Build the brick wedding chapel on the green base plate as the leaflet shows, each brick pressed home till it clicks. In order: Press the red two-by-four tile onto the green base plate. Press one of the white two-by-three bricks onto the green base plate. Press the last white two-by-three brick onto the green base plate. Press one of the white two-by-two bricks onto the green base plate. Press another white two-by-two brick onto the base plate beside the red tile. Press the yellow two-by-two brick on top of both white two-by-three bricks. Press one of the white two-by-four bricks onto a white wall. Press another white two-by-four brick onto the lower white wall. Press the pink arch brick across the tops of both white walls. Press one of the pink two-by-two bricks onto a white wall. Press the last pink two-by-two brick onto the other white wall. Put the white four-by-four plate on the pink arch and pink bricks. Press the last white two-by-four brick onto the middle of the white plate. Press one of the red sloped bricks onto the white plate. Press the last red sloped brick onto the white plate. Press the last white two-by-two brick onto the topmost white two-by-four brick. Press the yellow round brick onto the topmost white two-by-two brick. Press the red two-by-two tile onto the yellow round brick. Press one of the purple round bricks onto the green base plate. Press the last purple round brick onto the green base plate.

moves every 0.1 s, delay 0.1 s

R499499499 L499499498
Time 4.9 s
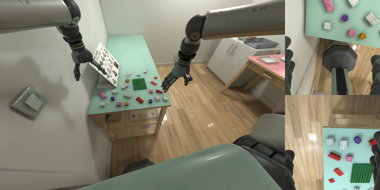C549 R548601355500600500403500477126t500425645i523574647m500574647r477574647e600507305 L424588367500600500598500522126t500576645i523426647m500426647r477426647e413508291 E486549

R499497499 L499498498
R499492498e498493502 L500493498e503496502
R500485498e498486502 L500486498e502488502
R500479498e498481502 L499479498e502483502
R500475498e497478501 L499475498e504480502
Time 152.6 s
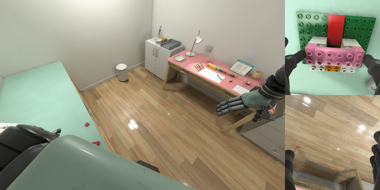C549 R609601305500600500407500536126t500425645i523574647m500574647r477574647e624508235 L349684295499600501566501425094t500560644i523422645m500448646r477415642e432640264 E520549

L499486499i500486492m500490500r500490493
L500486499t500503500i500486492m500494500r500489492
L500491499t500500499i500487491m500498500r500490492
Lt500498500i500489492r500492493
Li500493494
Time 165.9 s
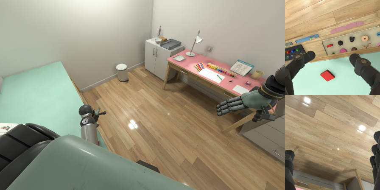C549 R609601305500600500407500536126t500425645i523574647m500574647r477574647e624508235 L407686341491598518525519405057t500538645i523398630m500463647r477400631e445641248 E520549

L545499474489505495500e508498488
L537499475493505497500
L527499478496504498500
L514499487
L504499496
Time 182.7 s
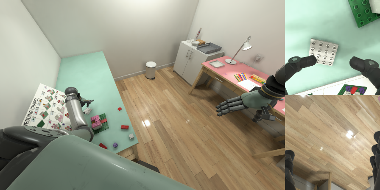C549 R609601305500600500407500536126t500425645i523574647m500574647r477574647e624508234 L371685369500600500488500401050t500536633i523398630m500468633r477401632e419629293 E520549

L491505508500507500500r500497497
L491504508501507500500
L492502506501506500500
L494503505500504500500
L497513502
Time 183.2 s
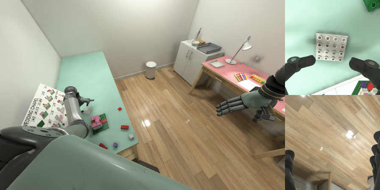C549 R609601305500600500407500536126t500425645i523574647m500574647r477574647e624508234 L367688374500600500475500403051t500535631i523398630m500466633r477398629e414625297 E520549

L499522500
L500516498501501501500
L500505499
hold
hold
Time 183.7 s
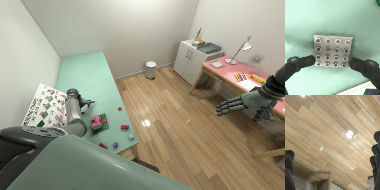C549 R609601305500600500407500536126t500425645i523574647m500574647r477574647e624508234 L366695374499600500472500404051t500535631i523398630m500466633r477397629e412623298 E520549

hold
hold
hold
L501498498
hold
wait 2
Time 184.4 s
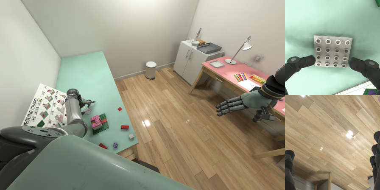C549 R609601305500600500407500536126t500425645i523574647m500574647r477574647e624508234 L366695374499600500472500404051t500535631i523398630m500466633r477397629e412624298 E520549

L501503499500499499500
L501506499500498499500
L500507499
L500507499
L501506499
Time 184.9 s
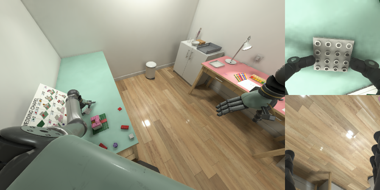C549 R609601305500600500407500536126t500425645i523574647m500574647r477574647e624508234 L366698374500600500474500403051t500535631i523398630m500466633r477397629e412623299 E520549

L502505499
L502503499
hold
Lm500499501
Lt500501501
Lt500499499m500502499
Lt500495499m500505499
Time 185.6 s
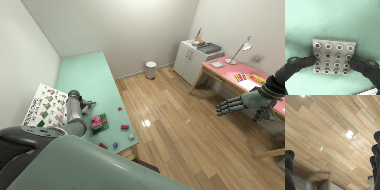C549 R609601305500600500407500536126t500425645i523574647m500574647r477574647e624508234 L366699375500600500474500403051t500535630i523398630m500467632r477397629e411623299 E520549

L502501498
L501500499t500500501m500504500
L501499499t500498500m500506498r500501501
L501495499t500492498i500502502m500514495r500505504
L501490498t500486496i500505505m500520491r500506505
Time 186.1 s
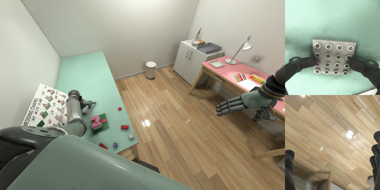C549 R609601305500600500407500536126t500425645i523574647m500574647r477574647e624508234 L366699374500600500474500403047t500534630i523398630m500470631r477398629e412623299 E520549

L500488498t500485495i500508507m500521490r500506505
L500486499t500485494m500522490r500506505
L500481499500500499500i500506505r500506505
L500478499i500506504r500507505
L501485499r500507504
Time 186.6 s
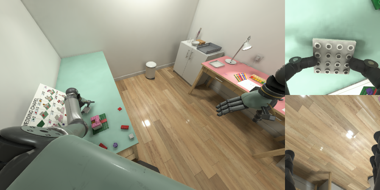C549 R609601305500600500407500536126t500425645i523574647m500574647r477574647e624508234 L366691374501600500474501403047t500534631i523407637m500470631r477407637e413624298 E520549

Lr500506504
Lt500485493r500507504
Lr500507504
L501498498r500504502
L507490493500495500500r500503501
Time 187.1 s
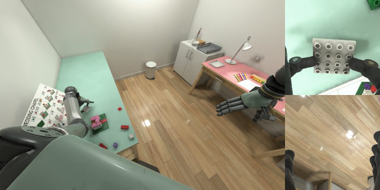C549 R609601305500600500407500536126t500425645i523574647m500574647r477574647e624508234 L366689374501600500474500403047t500534631i523416643m500470631r477417643e414624298 E520549

L514482487499490500500r500503501
L521477480499486501500
L526475475499484501500r500503501
L529478472499483500500
L530482471499482500500
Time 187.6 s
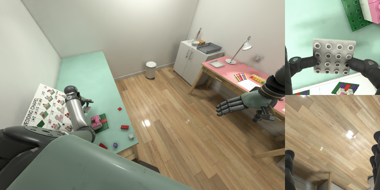C549 R609601305500600500407500536126t500425645i523574647m500574647r477574647e624508234 L376679365500600499496499400047t500534631i523416643m500470631r477421645e422631291 E520549

L532489470499482500500
L533495469499482499500
L533503469499483499500
L531509470499483500500
L525511475499485500500
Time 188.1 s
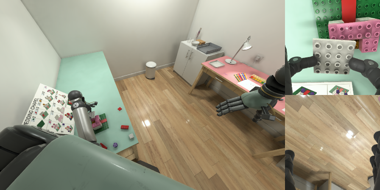C549 R609601305500600500407500536126t500425645i523574647m500574647r477574647e624508234 L393676348501600499530499405047t500534631i523416643m500470631r477422645e434639274 E520549

L518510481499489499500
L510507490499494499500
hold
hold
hold
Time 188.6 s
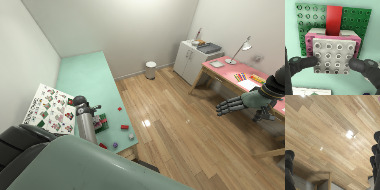C549 R609601305500600500407500536126t500425645i523574647m500574647r477574647e624508235 L400680342501600498543497410047t500534631i523416643m500470631r477422645e438640264 E520549

hold
Lm500521491
hold
hold
L499500499
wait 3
L499502499501500500500
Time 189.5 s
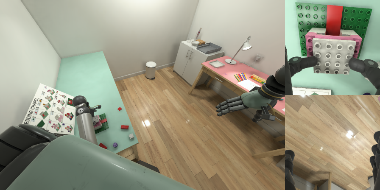C549 R609601305500600500407500536126t500425645i523574647m500574647r477574647e624508234 L400680342501600498543497410047t500534631i523416643m500470631r477422645e438640264 E520549

L499504498
L500506498
L500507499
hold
hold
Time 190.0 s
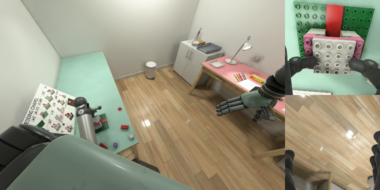C549 R609601305500600500407500536126t500425645i523574647m500574647r477574647e624508235 L400683342501600498543498410047t500534631i523416643m500470631r477422645e439641263 E520549

hold
L500505499
L501508499
L502511499500500499500
L502515499
L502518499
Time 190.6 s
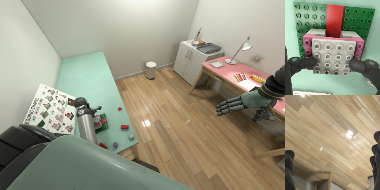C549 R609601305500600501407500536126t500425645i523574647m500574647r477574647e623508236 L399683342501600499543499410048t500534629i523416643m500469629r477422645e439641264 E520549

L503519499499500498500
L503518499t500486497
L503516499
L502511499499500500500
L501506499
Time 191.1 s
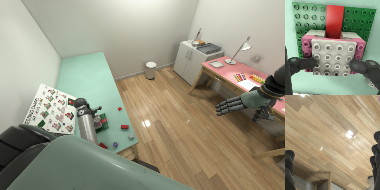C548 R609602306500600501407500536126t500425645i523574647m500574647r477574647e623508236 L399685343502600500543499410048t500535627i523416643m500469628r477422645e439641265 E520549

L500503499499500500500
L500502499
L500502499
hold
hold
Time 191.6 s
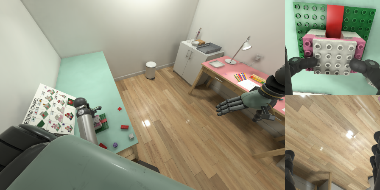C549 R609601305500600500407500536126t500425645i523574647m500574647r477574647e623508235 L399684342502600499543498410047t500535629i523416643m500470629r477422645e439641264 E520549

L500503499
Lt500488497i500496498m500517494
Lt500496499i500499499m500506499
L500502499t500500501i500501500m500500501
Lt500501500i500501501m500499500
L500501499t500501501m500499501
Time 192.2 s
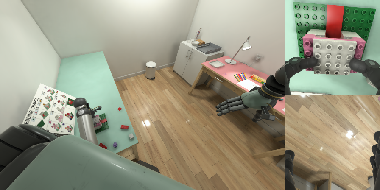C549 R609601305500600500407500536126t500425645i523574647m500574647r477574647e623508235 L399684342502600499543498410047t500535629i523416643m500470630r477422645e439641264 E520549

L500500499t500501502m500498502
L500497499t500502504i500498499m500496504r500495498
L500494499t500503504i500497498m500496505
L499490499t500501501m500496504r500496498
L499484499i500494496m500499501r500491495
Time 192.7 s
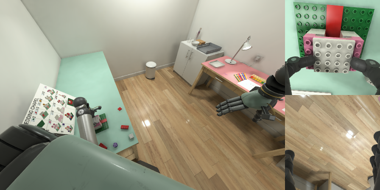C549 R609601305500600500407500536126t500425645i523574647m500574647r477574647e624508234 L400682341502600499543498410054t500537633i523413642m500466634r477418643e439641263 E520549

L500482499i500494496r500487492
L500488500t500499500i500489492r500485490
Li500493495r500488492
L499499499r500491493
Li500496497
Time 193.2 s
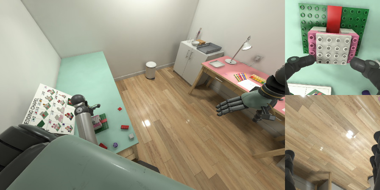C549 R609601305500600500407500536126t500425645i523574647m500574647r477574647e624508234 L400676342502600499543498410053t500536632i523405636m500465634r477401632e438640264 E520549

Li500496496
Li500496496
Lt500502502i500496497m500498502
Lt500510508m500490508
Lt500525513m500476512
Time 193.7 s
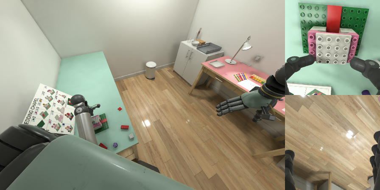C549 R609601305500600500407500536126t500425645i523574647m500574647r477574647e624508234 L400676341502600499543498410056t500537633i523403634m500464635r477398630e438640264 E520549

Lt500531511i500496496m500467510
Lt500527505i500496496m500472504
Lt500517501
Lt500509500i500498498
Lt500504499m500499500
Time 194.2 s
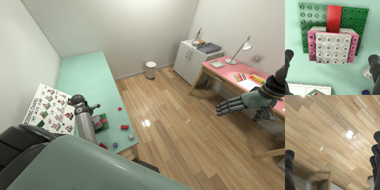C549 R609601305500600500407500536126t500425645i523574647m500574647r477574647e624508234 L400676341502600499543498410126t500573645i523401633m500426646r477398630e438640264 E520549

hold
Lt500497499i500495495m500505500
L498499500t500494500m500508501
L496498501500499501500t500491500m500510500
L494497501t500490500m500510500
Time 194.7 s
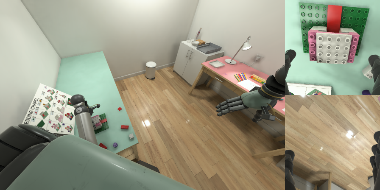C549 R609601305500600500407500536126t500425645i523574647m500574647r477574647e624508234 L399676342502600499543498410121t500570645i523402633m500432647r477398630e438640265 E520549

L494498501t500490500m500511500
L495498501t500492500m500510500
L495498501500499499500t500494500m500504500
L495498501t500494500m500503500
L495497501t500499501i500496497m500510501r500501501
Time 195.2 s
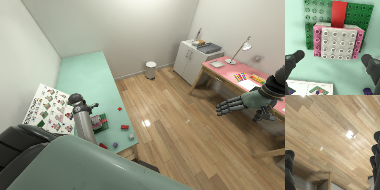C549 R609601305500600500407500536126t500425645i523574647m500574647r477574647e624508234 L396675343502600499544498410095t500558646i523402633m500445647r477398630e437640266 E520549

L494497501t500504499i500495496m500501500r500499499
L494498500t500501499
L495498500500499501500t500496499m500497499r500499499
Lt500490501i500501500m500513500r500502502
Lt500498500i500499499m500499500r500500501
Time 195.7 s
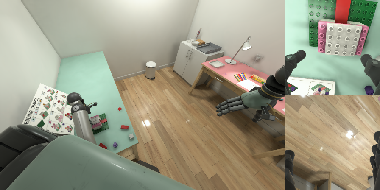C549 R609601305500600500407500536126t500425645i523574647m500574647r477574647e624508234 L394674344501600498545498411091t500557645i523398630m500448647r477397629e435640268 E520549

Lt500499500i500498498m500497500
Li500497497
Li500496496
Lr500499499 B501498503
Li500497498 B503493511
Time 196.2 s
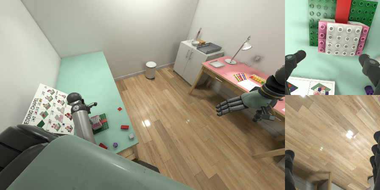C549 R609601305500600500407500536126t500425645i523574647m500574647r477574647e624508234 L394674344501600498545498411089t500554645i523400632m500447647r477399630e435640268 E520549

Lr500498498 B507485523
L501499500i500497497 B511477534
L502498500i500498498 B515470545
Li500499499 B518464555
B522459564
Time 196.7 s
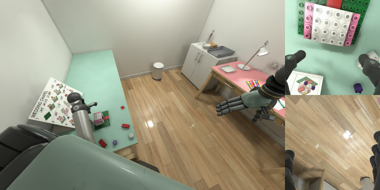C549 R610601305500600500407500536126t500425645i523574647m500574647r477574647e622508232 L394674344501600498545498411089t500554645i523397629m500447647r477399631e434640270 E520549

B524456569
B526453574
B526451577
B527451577
B526452576
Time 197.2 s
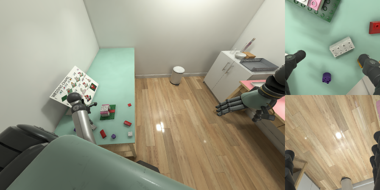C549 R609601305500600500407500536126t500425645i523574647m500574647r477574647e621508231 L394674344501600498545498411089t500554645i523397629m500447647r477399631e433640270 E520549

B524454571
B523457567
B520462559
B517467552
B514473542
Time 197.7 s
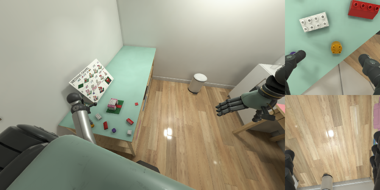C549 R609602305500600500407500536126t500425645i523574647m500574647r477574647e621508232 L393674344501600499545498411089t500554645i523397629m500447647r477399631e433640269 E520549

B510481530
B506488519
B503495509
B507495512
B516489527
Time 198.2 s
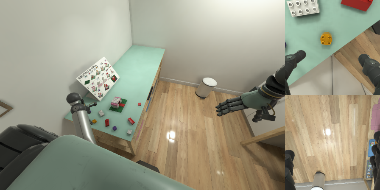C549 R609601305500600500407500536126t500425645i523574647m500574647r477574647e623508234 L393674344501600499545498411089t500554645i523397629m500447647r477399631e434640268 E520549

B527482544
L504500503500500500500 B534478555
B538477560
B536478558
B531481550
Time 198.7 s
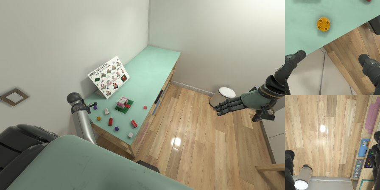C549 R609602305500600500407500536126t500425645i523574647m500574647r477574647e621508230 L393674344501600499545498411089t500554645i523397629m500447647r477399631e433640268 E520549

B522486537
B511493519
hold
hold
hold
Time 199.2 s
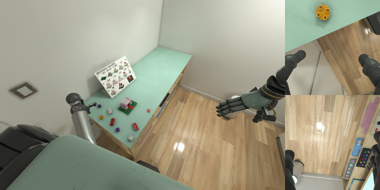C549 R609601304500600500407500536126t500425645i523574647m500574647r477574647e623508233 L393674343501600499545498411089t500554645i523397629m500447647r477399631e435640268 E520549

hold
hold
hold
hold
hold
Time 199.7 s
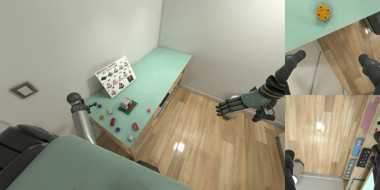C549 R609602305500600500407500536126t500425645i523574647m500574647r477574647e623508234 L394674344501600499545498411089t500554645i523397629m500447647r477399631e435640268 E520549

hold
L508504508
L517509519500501500500
L523512527500502501500
L526513530501502501500
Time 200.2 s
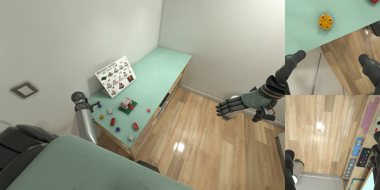C549 R609601305500600500407500536126t500425645i523574647m500574647r477574647e624508235 L399677349501600498544498410089t500554645i523397629m500447647r477399631e435640270 E520549

L528514531501502500500
L529515532501502500500
L529515532
L528514531501501500500
L524512526501502500500
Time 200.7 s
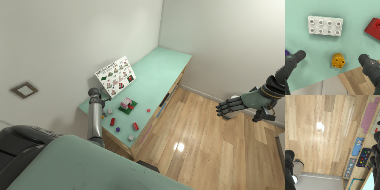C549 R609601305500600500407500536126t500425645i523574647m500574647r477574647e624508234 L415686366500600499542499409089t500554645i523397629m500447647r477399631e436638279 E520549

L518509520
L509504510
L502500502
L500499499501500500500
hold
